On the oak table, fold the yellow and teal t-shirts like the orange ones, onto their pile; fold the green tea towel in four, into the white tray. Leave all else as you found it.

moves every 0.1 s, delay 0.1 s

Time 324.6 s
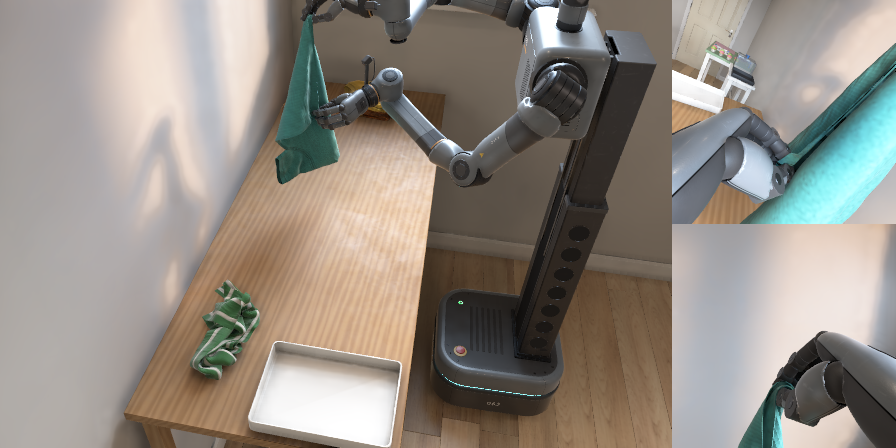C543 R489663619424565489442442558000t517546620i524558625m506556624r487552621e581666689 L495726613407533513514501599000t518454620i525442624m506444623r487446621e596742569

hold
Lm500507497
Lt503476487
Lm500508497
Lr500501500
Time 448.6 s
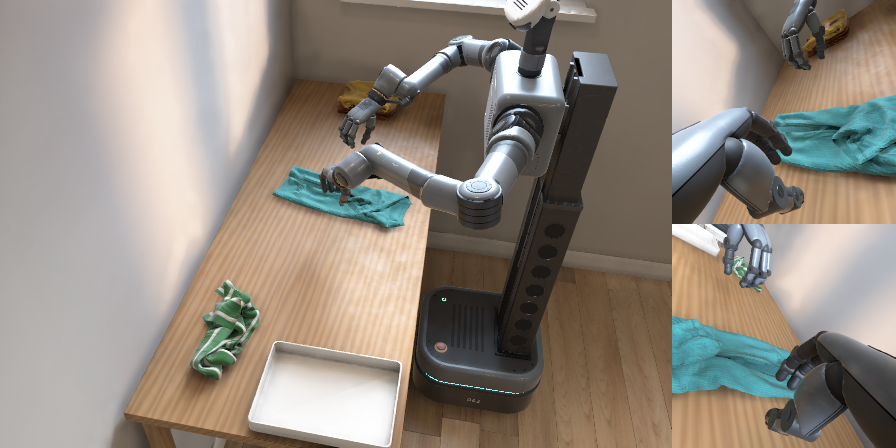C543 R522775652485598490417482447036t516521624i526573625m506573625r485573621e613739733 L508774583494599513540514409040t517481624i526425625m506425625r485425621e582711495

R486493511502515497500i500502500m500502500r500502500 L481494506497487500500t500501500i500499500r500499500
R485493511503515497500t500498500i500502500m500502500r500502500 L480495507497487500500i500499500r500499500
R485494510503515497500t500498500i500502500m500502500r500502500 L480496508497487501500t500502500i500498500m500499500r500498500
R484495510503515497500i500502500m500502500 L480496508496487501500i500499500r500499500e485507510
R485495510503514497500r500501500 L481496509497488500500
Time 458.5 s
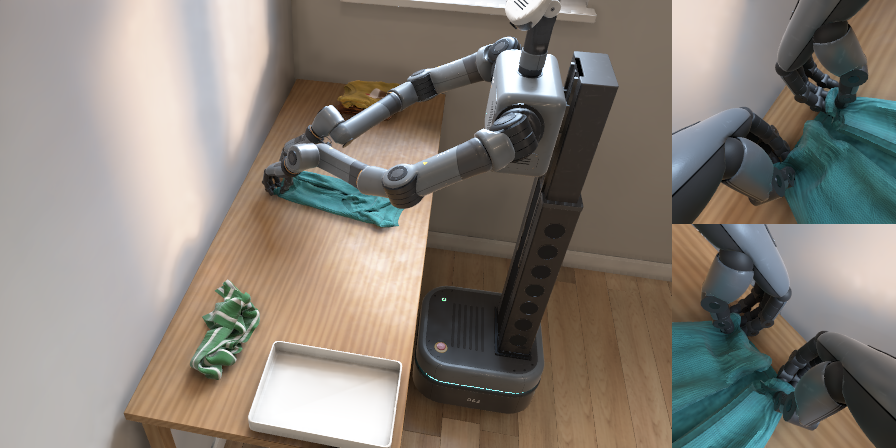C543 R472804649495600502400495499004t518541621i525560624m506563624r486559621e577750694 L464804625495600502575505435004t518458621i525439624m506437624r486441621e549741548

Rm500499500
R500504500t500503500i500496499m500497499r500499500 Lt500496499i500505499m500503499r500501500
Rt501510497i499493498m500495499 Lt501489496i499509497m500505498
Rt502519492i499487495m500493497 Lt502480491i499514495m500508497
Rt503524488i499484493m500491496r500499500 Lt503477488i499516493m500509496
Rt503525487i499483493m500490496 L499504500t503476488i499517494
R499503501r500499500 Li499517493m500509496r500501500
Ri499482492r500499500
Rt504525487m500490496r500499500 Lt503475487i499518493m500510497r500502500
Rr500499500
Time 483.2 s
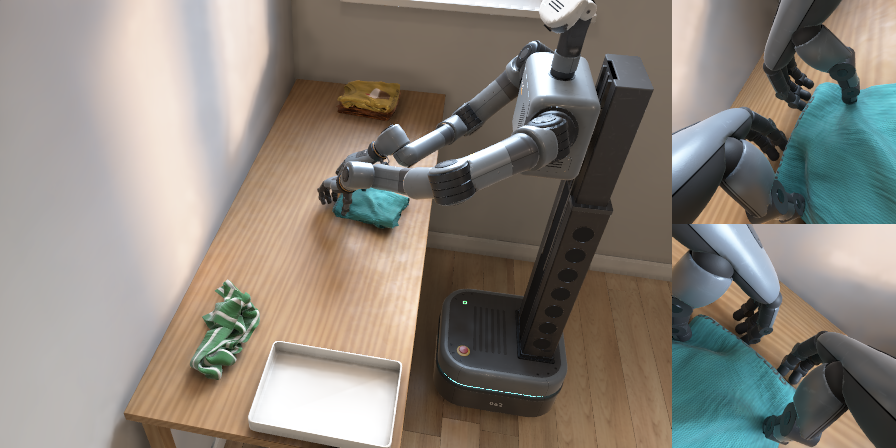C543 R521802628495600502404495528051t516513624i527580625m506581625r484581621e614772679 L509803605495600502553504415053t516488623i527419625m506419625r484419621e572716520

L500504499
Rt501498500 L500504499
Rt502498500
L500503499
Rt501502500i500499500m500499500r500496500 Lt501498500i500501500m500501500r500505500
Rt501508500i500496500m500497500r501494500 Lt501492500i500505500m500502500r501506500
Rt500502500i500499500m500499500r500497500 Lt500498500i500502500m500501500r500503500
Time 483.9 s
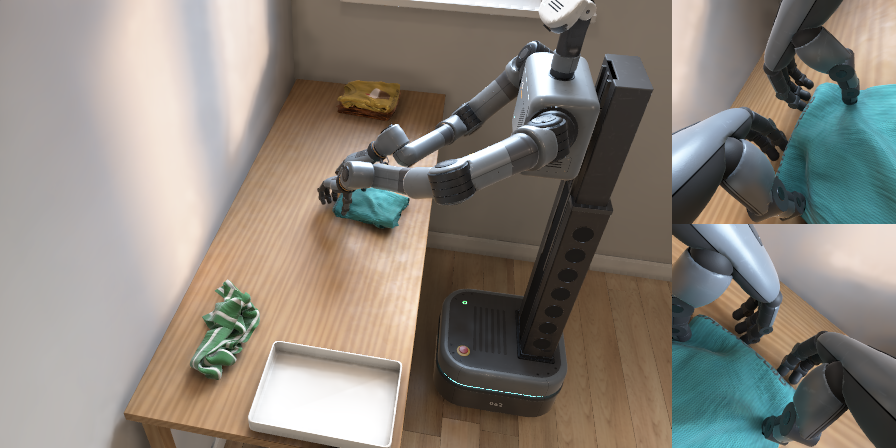C543 R520802629495600502404495528052t517513624i527580625m506581625r484580621e614772679 L509803605495600502553504415051t517487624i527419625m506419625r484420621e573716520

R500502500500500500500t501509499i500495499m500497499r500496500 Lt501491499i500505500m500503500r500503500
R499503501t501502500i500498500m500499500r500499500 Lt500499500i500501500m500501500r500500499
Rt501511499i500494500m500496500r500497500 Lt501489498i500506499m500504499r500503500
Rt502517497i499490499m500494499r500497500 Lt501482497i499510498m500506499r500504500
Rt501515498i499492499r500496500 L499503500t501484498i499509499m500505499
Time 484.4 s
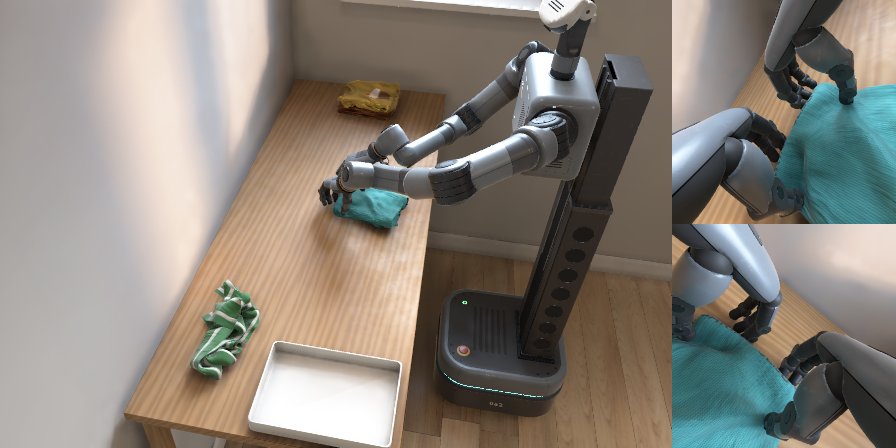C543 R521803628495600502404495528042t517518623i526575625m506578625r485575621e614772679 L509803605496600502553504415043t517483623i526424625m506422624r485425621e573716520

Rt501510498i500494499m500495499r500495500 Lt501488498i499507499m500505499r500504500
Rt500502500m500496500r501494500 Lt501497500m500504500r500505500
R500502501t500499501i500499501 L500502500t500501501i500501501r500505500
Rt500497501r500497500 Lt500503501r500505500
R499503500r500497500 L500503500t500504502
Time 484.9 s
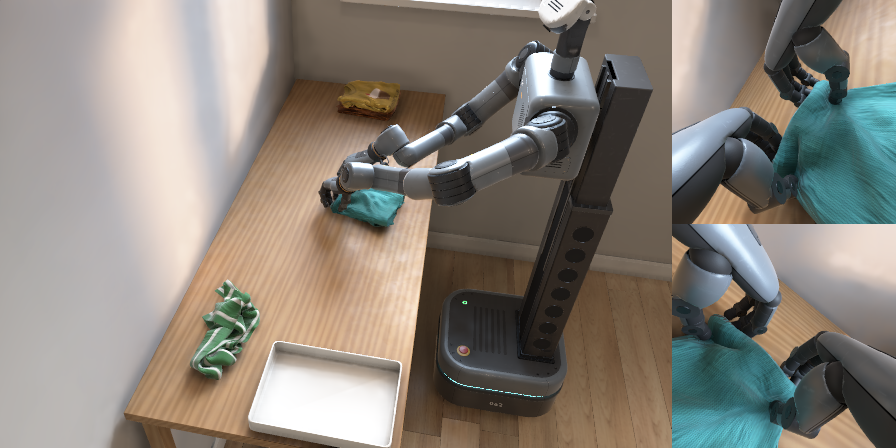C543 R521803628495600502404495528022t517530622i525568624m506570624r486567621e615772679 L509803605495600502553504415020t517468622i525433624m506430624r486433621e573716519

Rm500499501 Lt500504501m500501500r500503500
Rt499497501r500498500 Lm500501501
Lr500502500
Rt500497501 Lt500504501r500501500
Rt500495501i500502500m500501500r500504500 Lt500506501i500498500m500499500r500496500
Rt500493501i500504500m500503500r499507500 Lt500508501i500495500m500497500r499492500
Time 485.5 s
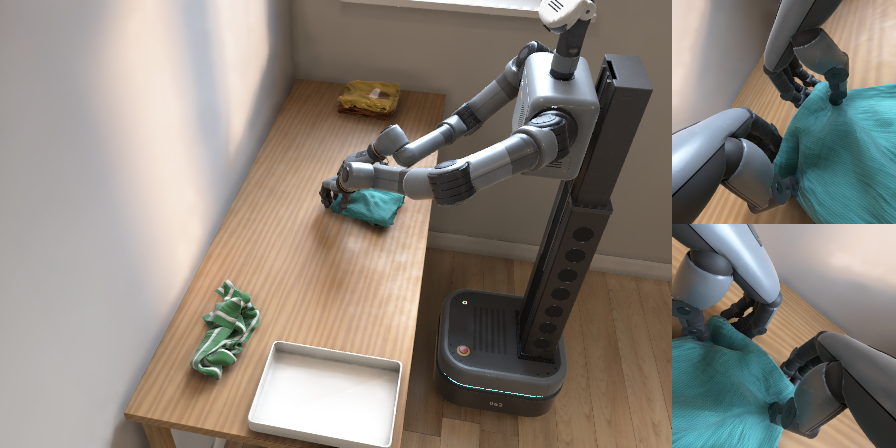C543 R520803628495600502404495528023t517529622i525568625m506569625r486564621e614772679 L509803605495600502553504415021t517470622i525433624m506431625r486437621e573716520

Rt499492501i500504500r499508500 Lt500509501r499491500
Rt499492501i500503500 Lt500509501i500496500m500497500
Rt499491501 L500503499t500509502m500499500
Lt500508502
Rt500491502 L500504499t500508502
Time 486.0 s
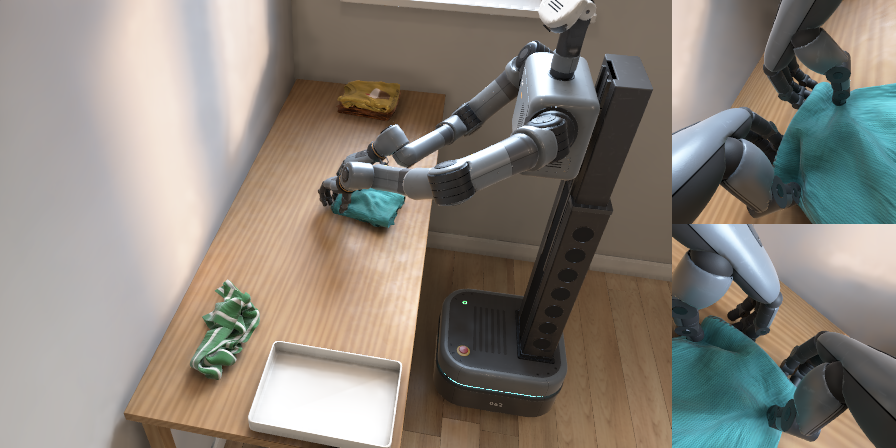C543 R520803629495600502404495528031t517524623i526572625m506572625r485572621e614772679 L509803605495600502553504415033t517477623i526428624m506428625r485427621e573716520

R501503500t500500501i500498500m500499500r500495500 Lt501500500m500501500r500504500
Rt501507499i500495499m500497499r501494500 Lt501492499i500504500m500502500r501506500
Rt501513498i499492499m500496499 L500504498t501486497i499507499m500504499
Rm500496499r500497500 Lt501485497i499508499m500504499
Rt502516496i499492498m500495499r500497500 Lt502481494i499510497m500506498r500502500
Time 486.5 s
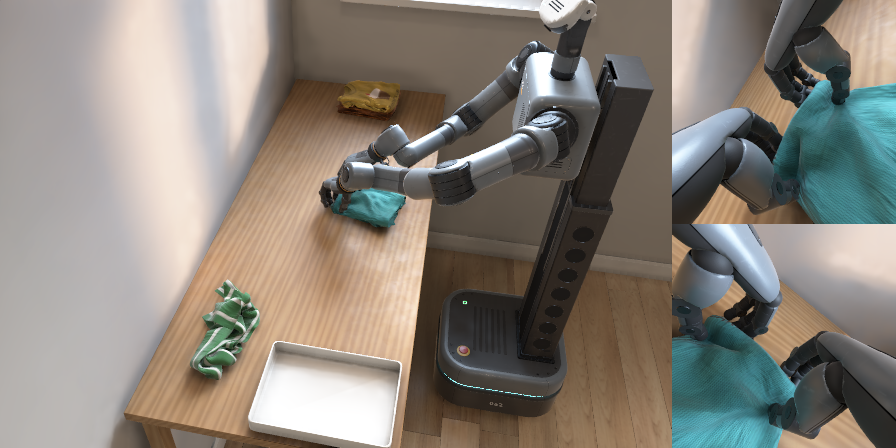C543 R521803628495600502404495528022t517530622i525567624m506569624r486567621e615772679 L509803604495600502553504415022t517469622i525432624m506431624r486433621e573716520

Rt501511497m500495499r500497500 Lt502488497i499507498m500505499r500503500
Rt501512496i499493498m500495499r500497500 Lt502488496i499508498m500506499r500503500
Rt501507498r500497500 L500502500t501492498r500503500
Rt501505499i500496499 Lt501495499i500505500r500503500
Rt500502500i500497500m500498500r500498500 Lt500498500i500503500m500502500r500503500
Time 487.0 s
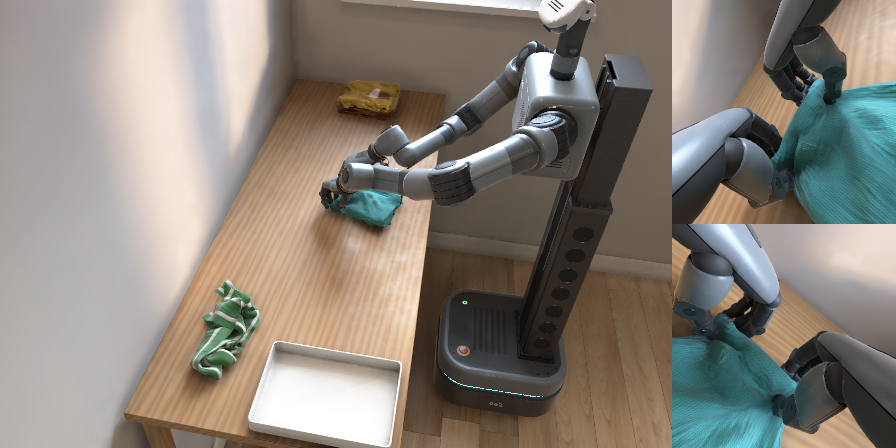C543 R521803628495600502404495528009t517538621i525562623m506564623r486562621e615772679 L509804605495600502553504415006t518459620i525438623m506436623r486437621e573716520

R499503501t500499500i500499500m500499500r500498500 L500503500t500501501i500502500r500503500
Rt500498501i500499500 Lt500502501i500501500
R500503501t500497501 L500504499t500504501m500501500
Rt499496502i500500501m500500501 Lt500505501i500500501r500501500
Rt500500501i500498500m500499500 L500504499t500505502
Rt500505499i500495499m500497500r500499500 Lt500506502r500498500
Rt501513495i499490497m500494498r500498500 Lt500507503m500499501r500499500
Rt501515495i499489497m500494498 Lt500498500i500506498m500502500r500502500
Rt501513495 Lt501490497i499510497m500504499
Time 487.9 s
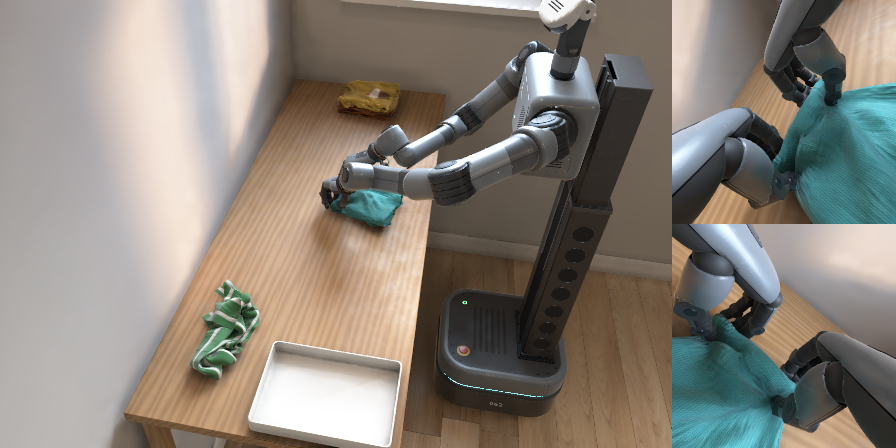C543 R520803628495600502404495528009t518537622i525562624m506563624r486559621e615772679 L509804605495600503553505415011t517463622i525436625m506436624r486439621e573717520

Rt501512496i499491497 Lt501487495i499511496m500506498
Rt502520492i499486495m500492498r500499500 Lt503480492i499514495m500507497
Rt503521491 Li499514495r500501500
Rt504526487i499483493m500490496r500499500 Lt504476489i499517494m500508497
Rt504527487i498481493m500490496r500499500 Lt504474487i498518493m500509497r500501500
Rt504527487r500499500 Lt504474487i498519493m500510497r500502500
Rm500490496r500499500 Lt504473487i498519492
Rt504528486i498480492m500489496r500498500 Li498520492m500510496r500502500
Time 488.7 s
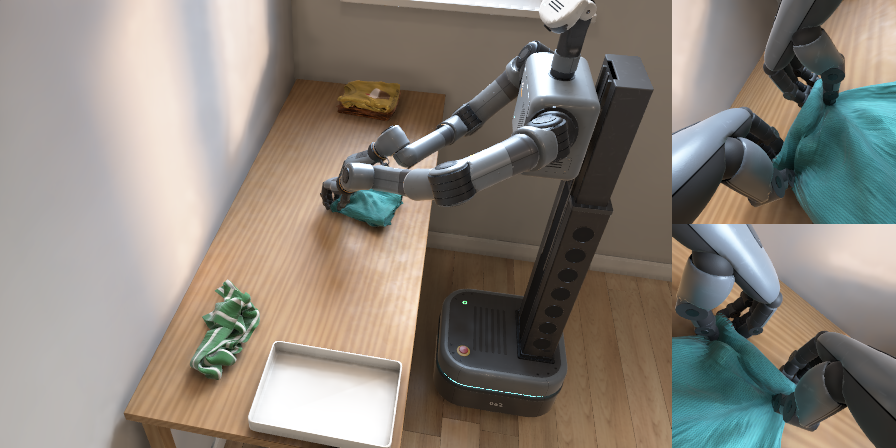C543 R521803628495600502404495528006t517539622i525561625m506562624r487556621e615772679 L509804605495600502553505415004t517460621i525440625m506439624r487444621e573717520

Rt504529486 Lt504472486m500511496r500502500
Rm500488496
Li498521491
Ri498479491m500488495r500498499 L499503499
Rt504530485
L499504499
Rr500499500 Lr500502499
hold
hold
Rm500488495 Lr500501500
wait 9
R501494501502500502500 L502494499501500503500
R504485501503500505500 L504483498502500506500
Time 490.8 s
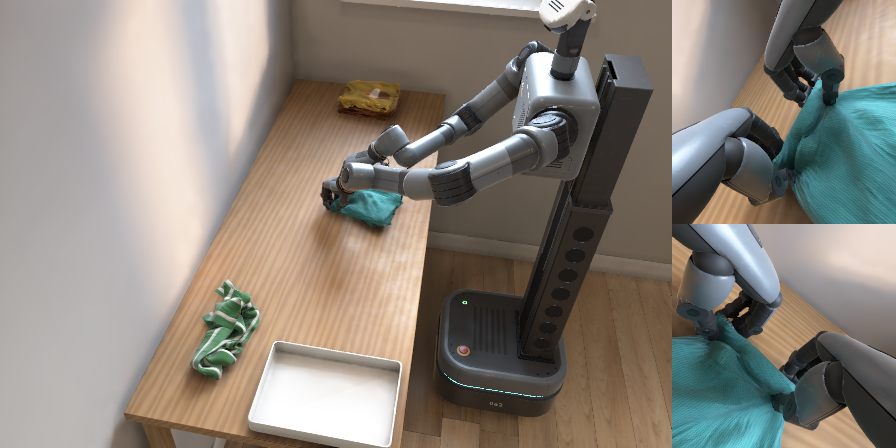C543 R521802628494600503404493528005t517539622i525561625m506561625r487555621e615772679 L510803605493600503553506415004t517460621i525440625m506440624r487445621e573717518

R506479501503500507500 L505477498502500507500
R507476501503500508500 L507475499503500508500
R508476501504500510500 L508476500504500510500
R509477500505500512500 L508477500505499511500m500511495
R509478501506499513500 L509477500505499512500t504472486
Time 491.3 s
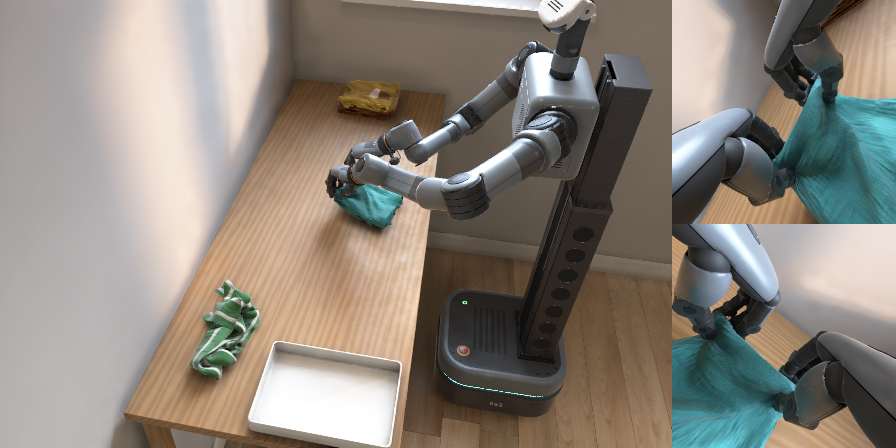C543 R523791629479597508406477527005t517540622i525561625m506562625r487555621e617773681 L512791605479597508551518416004t517460621i525440625m506439625r487445622e579718510

R509478502506499513500 L510478501505500513500
R508477503505500513500e502498513 L509478502505500514500i498522491
R506478505505499513500i498478491m500487494 L508478504506499514500t504472486
R504478507506498513500 L506479505506499513500
R503479508505498513500r500498499 L505479507505498513500r500502499
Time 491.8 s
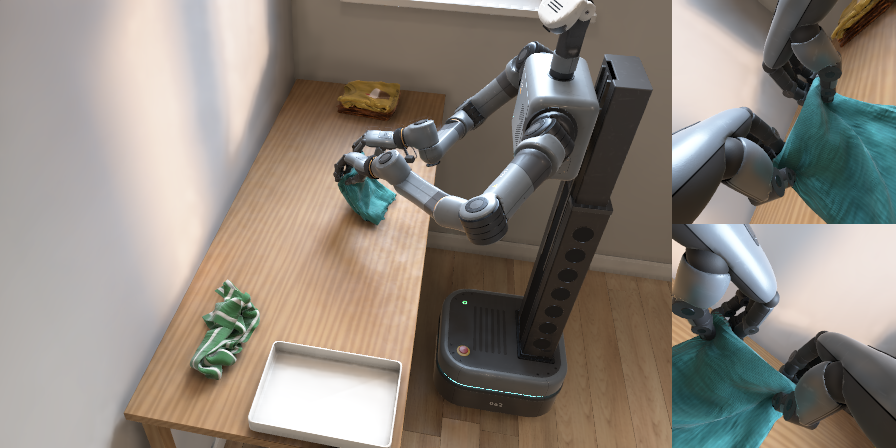C543 R527778631455588517415452521005t517540622i525562625m506562625r487555621e619772688 L516778606456588517546538420003t517459621i525440625m506439625r487445621e590728502

R503479509505498513500 L504479509505498514500
R503479511505498514500 L505480510505498514500
R503480513505498514500 L505481511505498514500
R502481513505498514500 L504481512505498514500t504472486r500501500e510529509
R501483514504498513500 L503483513505497513500e507526511
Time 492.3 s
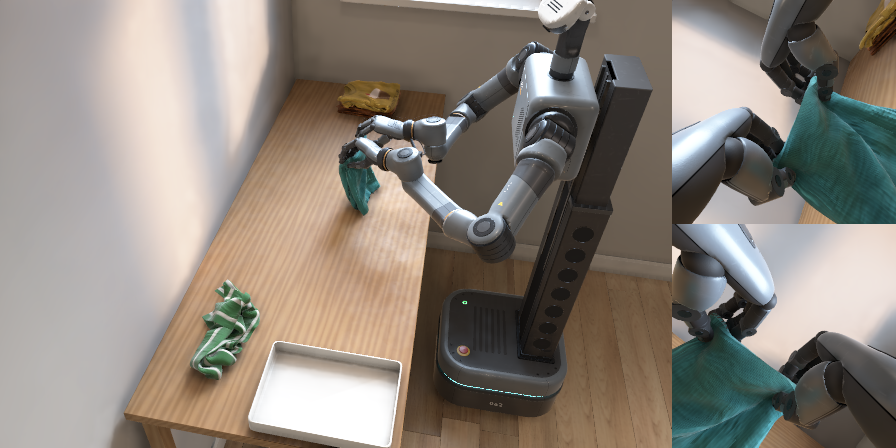C543 R528766637434572523429431513005t517541622i525562625m506562625r487555621e622770697 L518766612434572522536556426003t517459621i525439625m506439625r487446621e597742502

R500484515504497511500 L501484514504497512500i498523490m500512495e504525514
R498485516504497511500 L499485515503497511500
R495486518503497511500e505487521 L498485517503497511500
R493486520503497511500e505485522 L497486518503497511500
R492487519503497510500 L496488518503497510500
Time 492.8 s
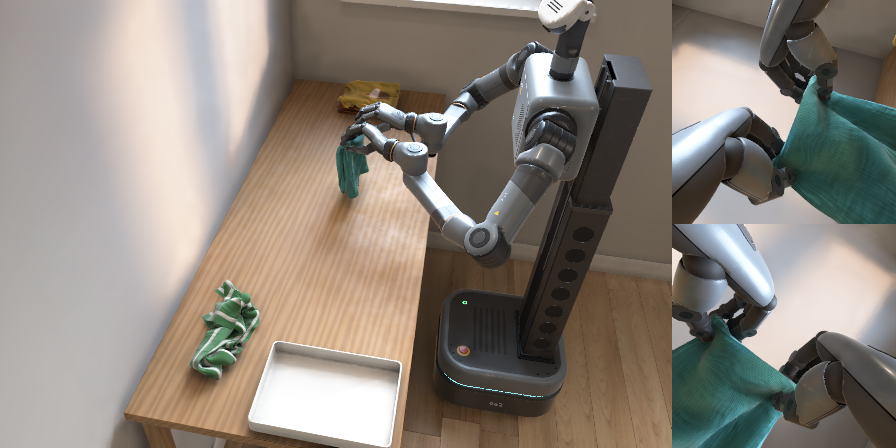C543 R526757645419554523445416504004t517541621i525562625m506562625r487555621e626765707 L517757620419554522527568432003t517459621i525439625m506439625r487446622e599756510

R495493512502498506500 L497493511502498507500
hold
L501500499
hold
hold
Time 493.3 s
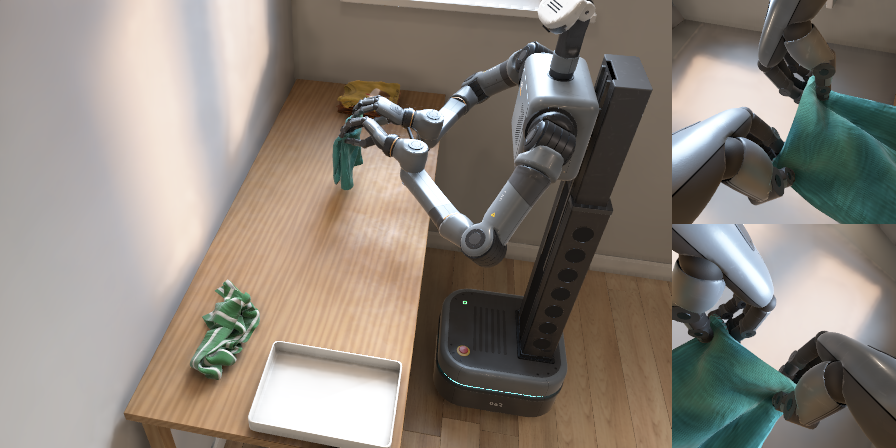C543 R524754649415548522451413501004t517541621i525562625m506562625r487555621e627761712 L516754624414547521523571434003t517459621i525439625m506439625r487446622e598761517

hold
hold
hold
R500496500e500496500 L500496499e500495500
R500488500e500488500 L500489500e500488500
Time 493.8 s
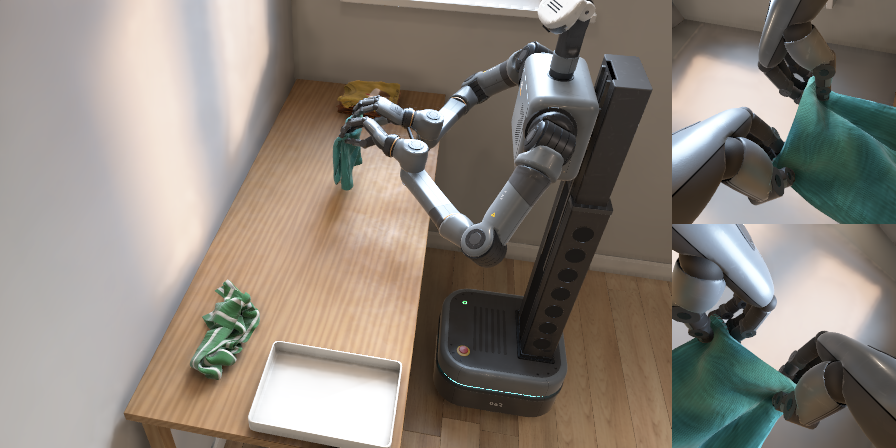C543 R524754649415548522451413501004t517541621i525562625m506562625r487555621e627761712 L516754623414547521523571434003t517459621i525439625m506439625r487446622e598761516

R501480500e500481500 L500480500e500481500
R501475500e500478501 L501475500e499477499
R501473500e499478501 L501473500e497476499
R500477500e500479500 L500477500e499478499
R500480500e501479500 L499480500e500479500
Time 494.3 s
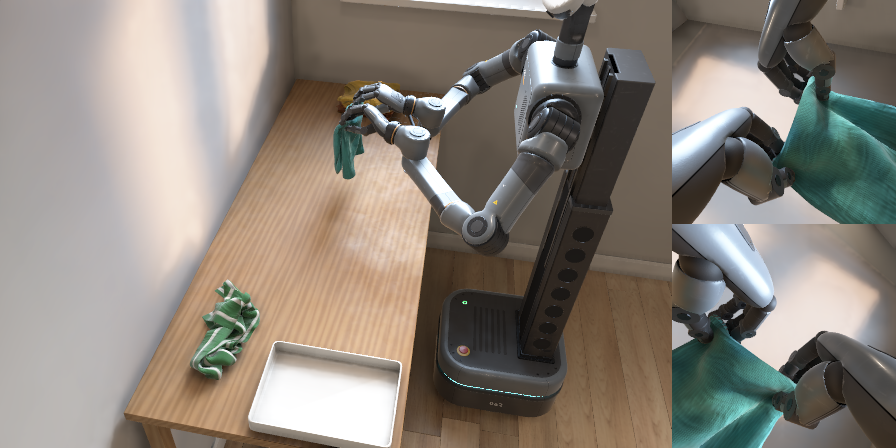C543 R524741649415548522451413501004t517541621i525562625m506562625r487555621e627750712 L516741624414547521523571434003t517459621i525439625m506439625r487446622e598749516

R500484500e501479500 L500484500e503481500
R500490500e501485500 L501490500e503488501
hold
hold
R500500500 L499500500
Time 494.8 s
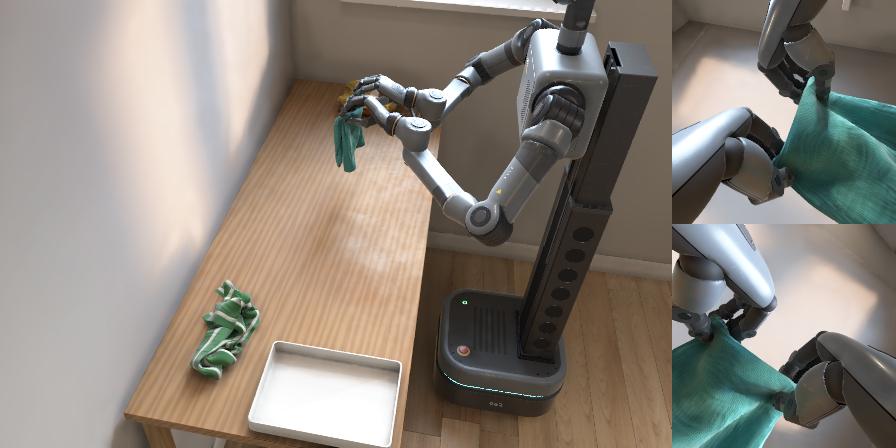C543 R524737649415548522451413501004t517541621i525562625m506562625r487555621e627744712 L516737624414547521523571434003t517459621i525439625m506439625r487446622e599744517

hold
hold
hold
hold
hold
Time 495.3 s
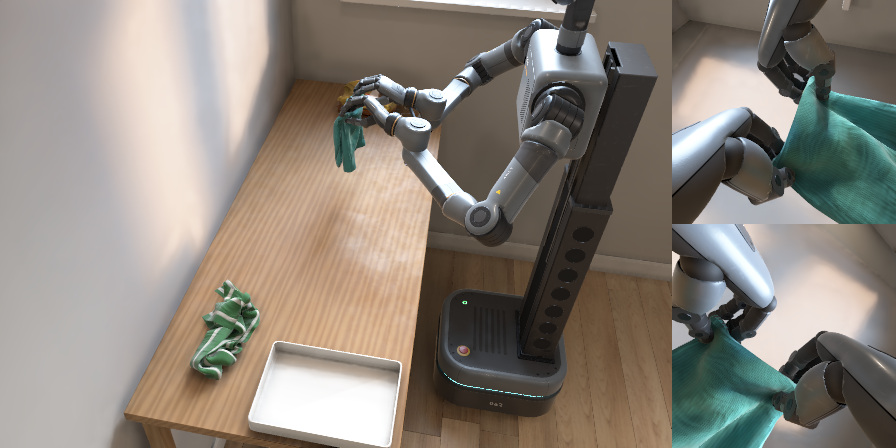C543 R524737649415548522451413501004t517541621i525562625m506562625r487555621e627744712 L516737624414547521523571434003t517459621i525439625m506439625r487446622e598744517

hold
hold
hold
hold
hold
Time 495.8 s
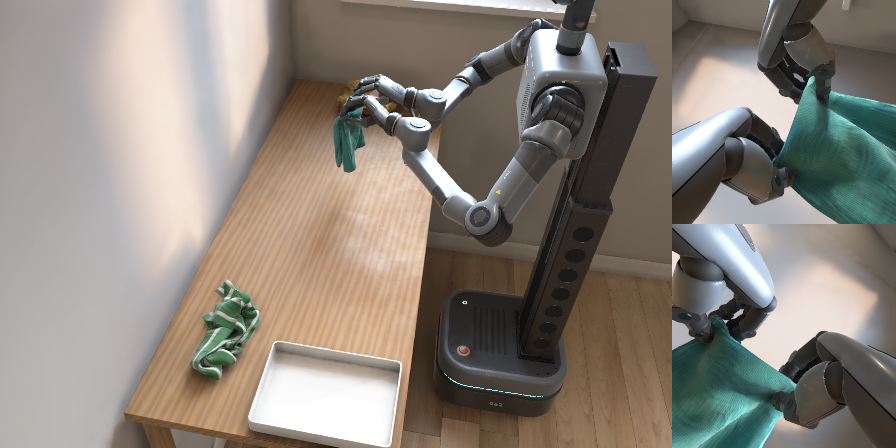C543 R524737649415548522451413501004t517541621i525562625m506562625r487555621e627744712 L516737624414547521523571434003t517459621i525439625m506439625r487446622e598744517

hold
B501500496
B504500483
B508500464
R499500503 L499500502 B511499447
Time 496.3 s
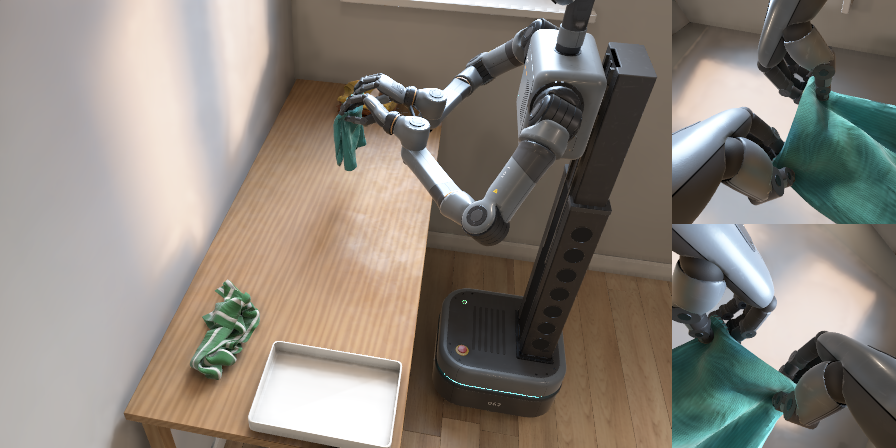C543 R525736655416547526452413503004t517541621i525562625m506562625r487555621e630744714 L516737630415547525520571433003t517458621i525439625m506439625r487446622e593744520

R499501505 L499501504 B513499438
B514499435
R501499501500500501500 B514499439
B512499447
R501499498 Lr500502499 B509500461
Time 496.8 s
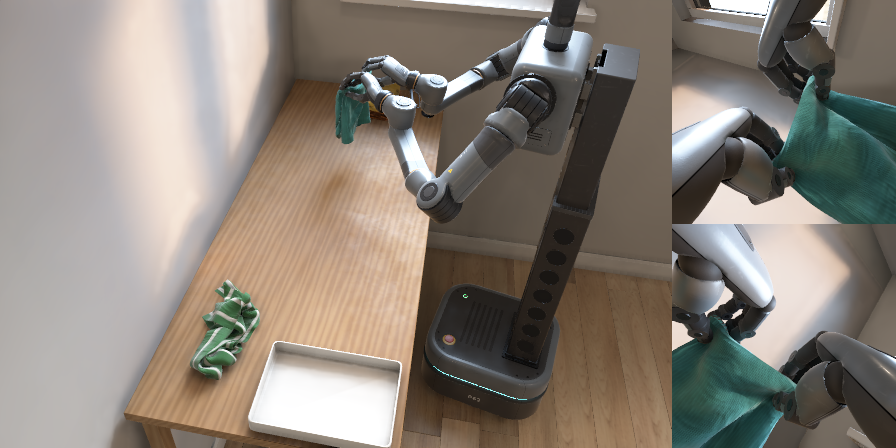C543 R531737687423547543454412513004t517541621i525562625m506562625r487555621e646744721 L517737664422547542505571430003t517458621i525439625m506439625r487446622e572744537

B504500479
R500499498 L500499498 B503500491
R500499497 B509500485
B520499466
R498502503 B529498447
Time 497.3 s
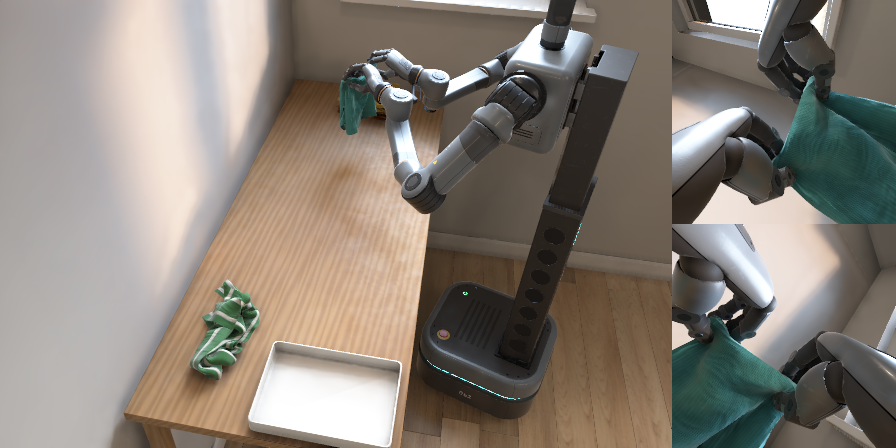C543 R535736697427547550455412517004t516541621i525562625m506562625r487555621e652744723 L519736676426547549499572430003t517458621i525439625m506439625r487446621e562744547

L497503507t504472486 B533498438
B535498438
R503499501 L502499501500501500500i498524490 B533498442
B527498451
Lm500513494 B518499467
